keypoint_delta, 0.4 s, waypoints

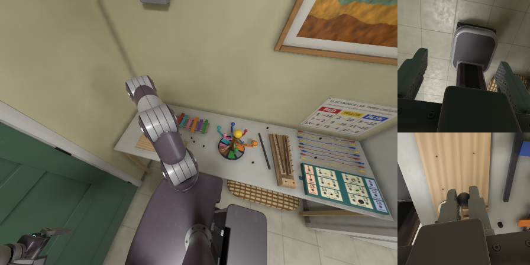R -256 790 471, -1 100 1, 13 -1 99, 16. L -506 610 -99, 0 100 0, 26 0 97, 94. Base. Head -75 58. Camera 923, 0 85 53, 100 0 0

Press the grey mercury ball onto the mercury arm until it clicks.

R634457514502499515503499483 L500500500500500500500500500 B500500500
